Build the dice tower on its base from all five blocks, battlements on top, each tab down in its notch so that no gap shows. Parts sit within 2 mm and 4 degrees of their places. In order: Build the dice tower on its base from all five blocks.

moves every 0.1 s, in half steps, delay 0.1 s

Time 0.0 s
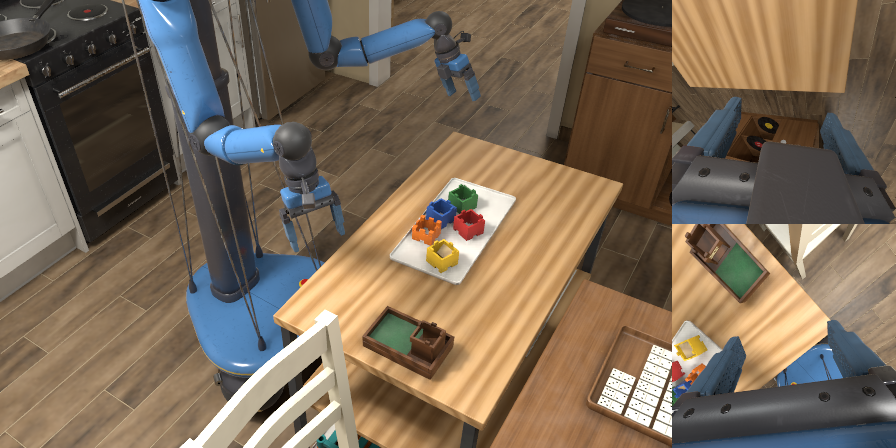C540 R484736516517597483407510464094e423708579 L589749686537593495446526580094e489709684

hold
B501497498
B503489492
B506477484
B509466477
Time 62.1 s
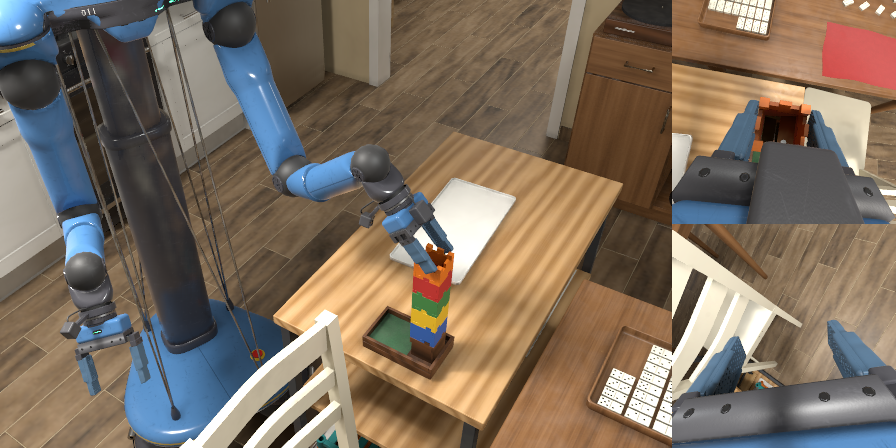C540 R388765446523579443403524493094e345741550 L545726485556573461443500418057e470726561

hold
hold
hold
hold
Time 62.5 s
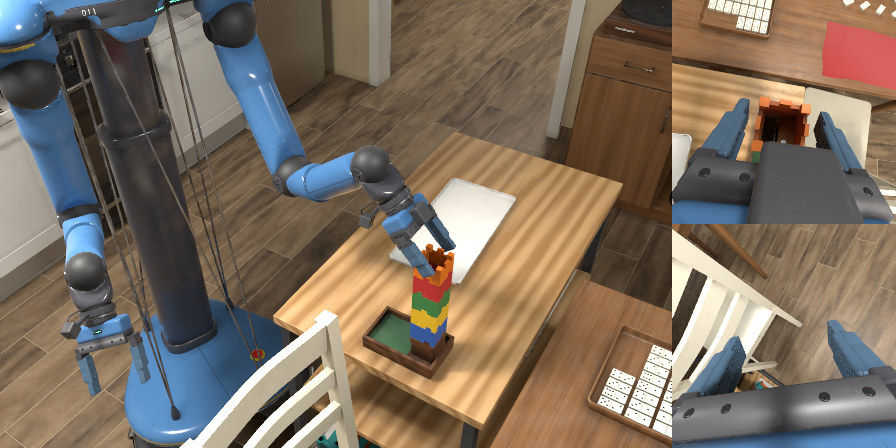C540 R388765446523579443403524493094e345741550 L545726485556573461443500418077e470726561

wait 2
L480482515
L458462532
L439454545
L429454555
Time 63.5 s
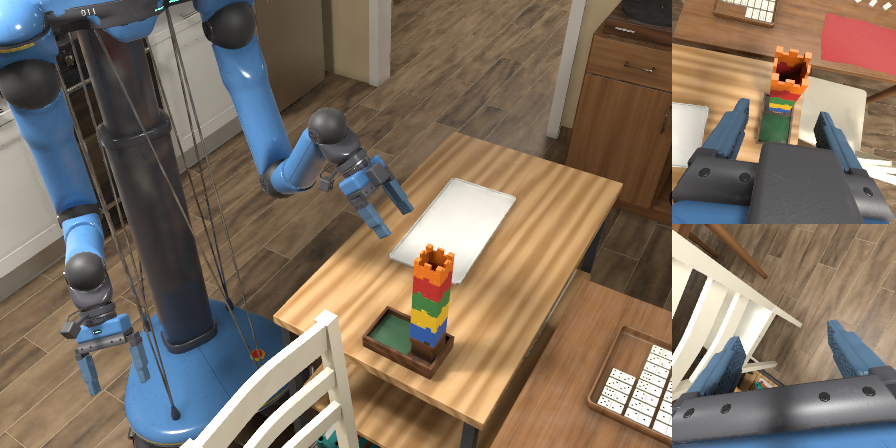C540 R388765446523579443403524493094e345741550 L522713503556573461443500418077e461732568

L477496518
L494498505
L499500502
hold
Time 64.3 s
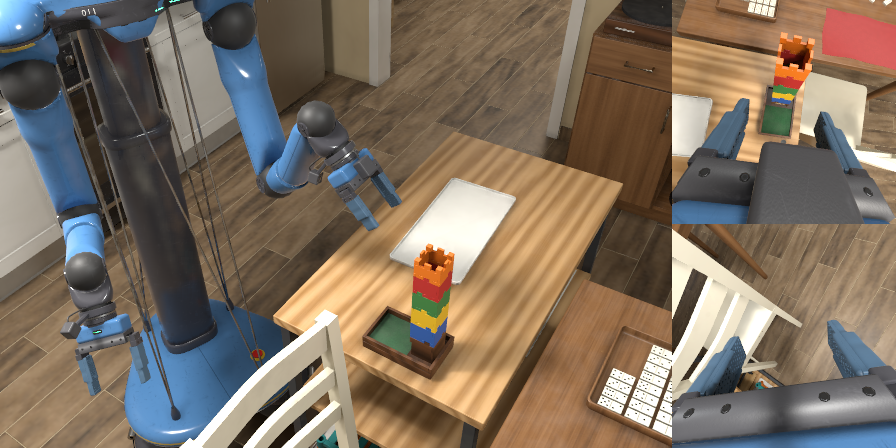C540 R388765446523579443403524493094e345741550 L519713506556573461443500418077e460733569

hold
hold
hold
hold
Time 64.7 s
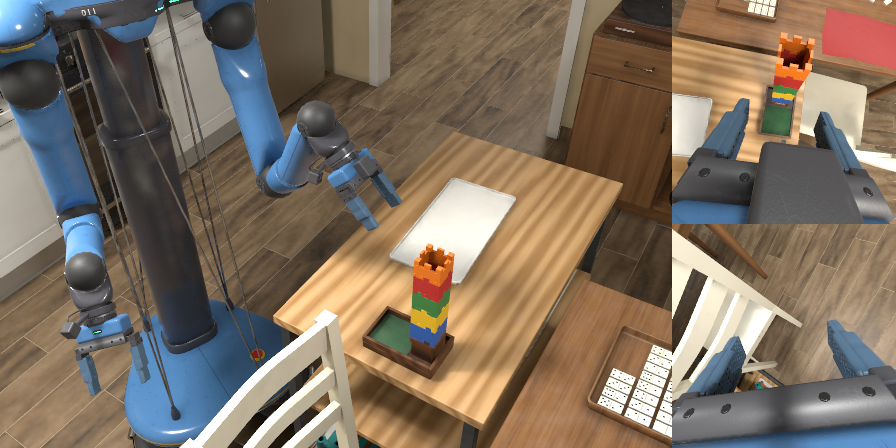C540 R388765446523579443403524493094e345741550 L519713506556573461443500418077e460733569

done
